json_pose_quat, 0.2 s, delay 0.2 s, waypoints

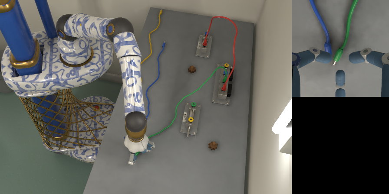R 286 -510 27, 0 1 -100, 55 -83 -1, 33, tips 0 -25 133, 21 12 133, -21 12 132. Base. Camera 249 -1044 1174, 8 57 -82, 99 -13 0
{"arm": {"position": [0.286, -0.510, 0.027], "rotation": [0.004, -0.958, -0.288, 0.001], "gripper": 0.033, "thumb": [0.000, -0.025, 0.133], "index": [0.021, 0.012, 0.133], "middle": [-0.021, 0.012, 0.132]}, "base": [0.000, 0.000, 0.000]}

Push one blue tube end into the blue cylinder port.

{"arm": {"position": [0.291, -0.507, -0.002], "rotation": [0.004, -0.958, -0.287, 0.003], "gripper": 0.034, "index": [0.020, 0.013, 0.132], "middle": [-0.022, 0.012, 0.132]}}
